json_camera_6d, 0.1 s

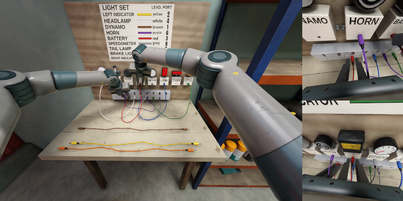R -79 -129 736, -11 40 91, 99 12 6, 23. L -185 -25 787, 15 40 91, 98 -15 -10, 22. Base. Camera 447, 0 -86 -51
{"right": {"position": [-0.079, -0.129, 0.736], "rotation": [0.087, -0.907, 0.412, 0.990, 0.124, 0.064], "gripper": 0.023}, "left": {"position": [-0.185, -0.025, 0.787], "rotation": [-0.093, -0.906, 0.412, 0.984, -0.147, -0.101], "gripper": 0.022}, "base": [0.000, 0.000, 0.000]}

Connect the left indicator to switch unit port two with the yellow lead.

{"right": {"position": [-0.069, -0.124, 0.684], "rotation": [0.129, -0.904, 0.408, 0.989, 0.150, 0.019], "gripper": 0.023}, "left": {"position": [-0.184, -0.027, 0.735], "rotation": [-0.089, -0.906, 0.413, 0.985, -0.141, -0.097], "gripper": 0.022}, "base": [0.000, 0.000, 0.000]}
